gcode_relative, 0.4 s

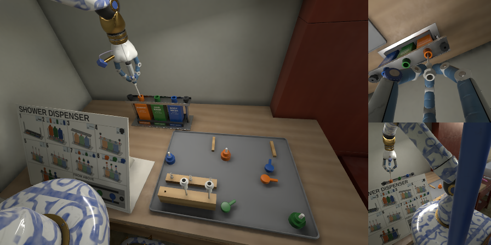R 624 21 238, 14 6 -99, 80 58 15, 9, tips 0 -14 146, 12 6 146, -9 5 145. Base. Camera 77 -324 538, 71 21 -68, 20 -98 -9

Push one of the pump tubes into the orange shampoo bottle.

G91 G1 X13.0 Y0.7 Z-51.7 A-0.2 B6.6 C0.0 S0.0
